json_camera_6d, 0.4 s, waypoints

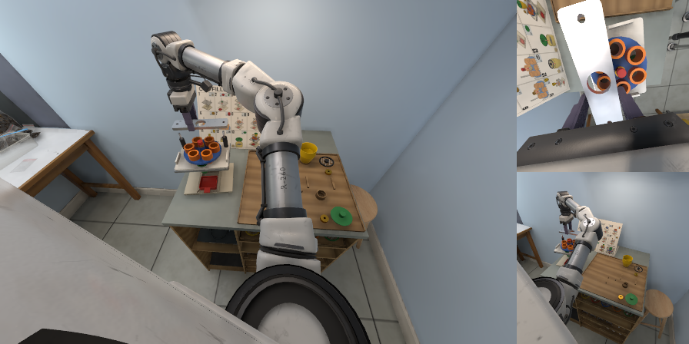R -236 -177 620, 0 67 74, 6 74 -67, 52. Base. Camera 1400, 0 -67 -74
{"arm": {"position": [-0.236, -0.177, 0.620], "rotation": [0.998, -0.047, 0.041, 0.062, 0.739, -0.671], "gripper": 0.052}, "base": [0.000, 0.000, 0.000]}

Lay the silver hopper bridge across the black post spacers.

{"arm": {"position": [-0.244, -0.166, 0.634], "rotation": [0.998, -0.046, 0.042, 0.062, 0.741, -0.669], "gripper": 0.043}, "base": [0.000, 0.000, 0.000]}
